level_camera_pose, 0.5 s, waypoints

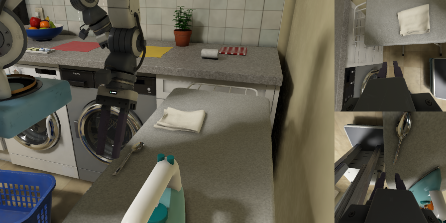R -130 332 503, -16 89 -44, 94 0 -34, 27. L -135 252 894, 44 88 17, -19 27 -94, 18. Camera 1272, 0 42 91, 100 0 0
R468583376484589456594500466027 L466563473544588517481527406018

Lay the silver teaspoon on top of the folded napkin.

R474592386490596474593500463027 L466563474543588517481527406018
